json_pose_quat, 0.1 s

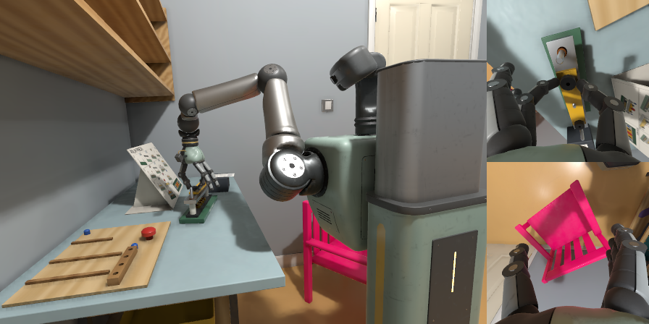R 485 -430 134, 0 0 -100, 0 100 0, 126, tips 0 -75 145, 23 74 147, 0 74 147, -23 74 147. L 417 444 123, 0 0 -100, 60 80 0, 26, tips 0 23 145, 23 -85 141, 0 -21 147, -23 -85 142. Base. Camera -491 492 338, 95 -26 -15, -27 -96 -6
{"right": {"position": [0.485, -0.430, 0.134], "rotation": [0.001, 0.000, -1.000, -0.001], "gripper": 0.126, "thumb": [0.000, -0.075, 0.145], "index": [0.023, 0.074, 0.147], "middle": [0.000, 0.074, 0.147], "ring": [-0.023, 0.074, 0.147]}, "left": {"position": [0.417, 0.444, 0.123], "rotation": [0.000, 0.316, 0.949, 0.001], "gripper": 0.026, "thumb": [0.000, 0.023, 0.145], "index": [0.023, -0.085, 0.141], "middle": [0.000, -0.021, 0.147], "ring": [-0.023, -0.085, 0.142]}, "base": [0.000, 0.000, 0.000]}

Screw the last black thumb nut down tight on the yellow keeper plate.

{"left": {"position": [0.417, 0.444, 0.122], "rotation": [0.002, 0.120, 0.993, 0.001], "gripper": 0.028, "index": [0.023, -0.096, 0.134], "ring": [-0.023, -0.095, 0.135]}}
